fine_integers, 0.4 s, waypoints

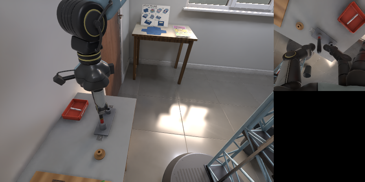R 648 -139 996, 0 0 -100, 39 -92 0, 24, tips 0 -25 176, 30 125 157, 0 23 178, -30 124 157. Camera 551 212 1353, -8 -76 -64, -100 7 4
64802,-13893,99616,30775,6200,71,2423,0,-2497,17585,3034,12480,15688,0,2256,17801,-3034,12411,15734

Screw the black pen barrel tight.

64782,-13908,99791,27002,16031,81,2464,0,-2503,17576,3034,12599,15634,0,2318,17795,-3034,12362,15760
